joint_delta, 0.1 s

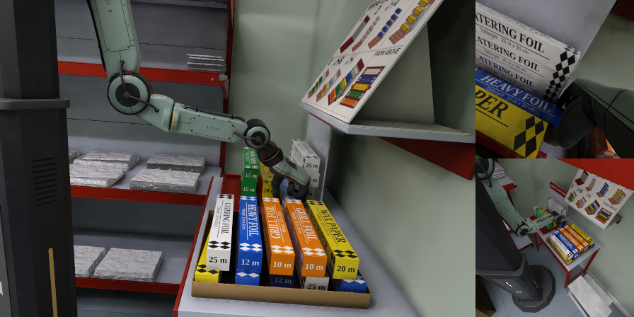R joints 44 4 77 9 -42 9, 505 -330 835, 20 14 -97, 61 -79 2, 29, tips 19 23 149, 19 88 150, 8 54 75, -14 52 68. Torso joints 827. Base. Camera -382 -790 1210, 77 59 -25, 62 -78 7

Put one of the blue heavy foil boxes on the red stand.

R500499504495495501507t500494500i500505500m500499508r501497505 B500500500
